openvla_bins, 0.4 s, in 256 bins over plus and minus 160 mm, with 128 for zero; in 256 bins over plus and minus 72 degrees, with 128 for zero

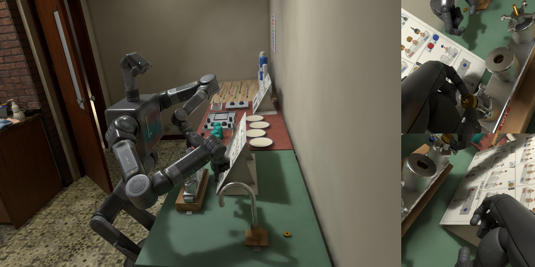R 75 191 1201, 11 92 37, 17 -38 91, 23, tips 16 21 107, 16 73 108, 6 44 74, -10 40 66, -21 39 60. L -21 123 1374, 11 92 36, -71 -18 68, 10, tips 18 -30 106, 18 -64 108, 7 -45 63, -10 -43 56, -22 -42 51. Base. Camera 747, -11 -92 -36

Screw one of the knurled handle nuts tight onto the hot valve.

128 128 127 128 128 128 61 128 128 128 128 128 128 128 128 128 128 128 128 128 128 128 126 129 128 122 71 106 41 128 131 129 128 123 129 128 128 128 128 128 128 128 128 128 128 128 128
